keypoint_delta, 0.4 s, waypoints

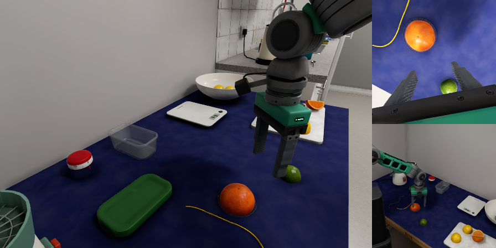R 183 293 371, 0 100 0, -21 0 98, 74. Camera 388, -1 47 88, 100 2 0

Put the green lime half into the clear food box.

R580514540501500500499500500
